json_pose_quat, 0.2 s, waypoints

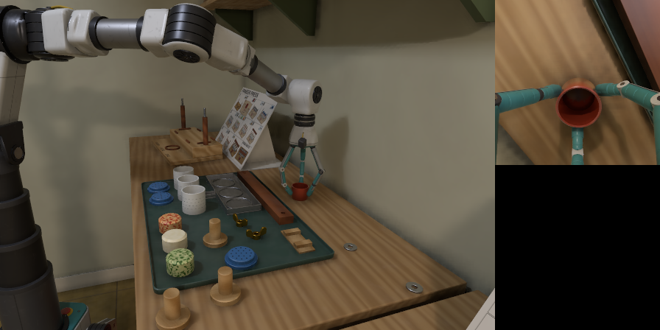R 98 -858 26, 0 0 -100, 64 77 0, 47, tips 0 -29 199, 27 16 199, -25 15 199. Base. Camera -855 -723 426, 95 3 -32, 3 -100 1
{"arm": {"position": [0.098, -0.858, 0.026], "rotation": [0.002, 0.338, 0.941, -0.002], "gripper": 0.047, "thumb": [0.000, -0.029, 0.199], "index": [0.027, 0.016, 0.199], "middle": [-0.025, 0.015, 0.199]}, "base": [0.000, 0.000, 0.000]}

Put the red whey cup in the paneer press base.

{"arm": {"position": [0.099, -0.857, 0.029], "gripper": 0.031, "thumb": [0.000, -0.015, 0.195], "index": [0.009, 0.005, 0.194], "middle": [-0.008, 0.005, 0.194]}}
